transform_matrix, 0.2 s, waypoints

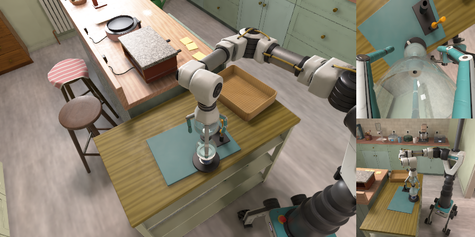R 471 -255 193, 0 0 -100, -76 65 0, 135, tips 0 -74 199, 64 37 199, -64 37 200. Base. Camera 566 226 955, 0 -62 -78, -99 11 -9
matrix: -0.649 -0.761 0.001 0.471 -0.761 0.649 -0.005 -0.255 0.003 -0.004 -1.000 0.193; gripper: 0.135; thumb: 0.000 -0.074 0.199; index: 0.064 0.037 0.199; middle: -0.064 0.037 0.200
base: 0.000 0.000 0.000

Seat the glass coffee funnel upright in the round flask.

matrix: -0.649 -0.761 0.000 0.472 -0.761 0.649 -0.004 -0.255 0.004 -0.003 -1.000 0.173
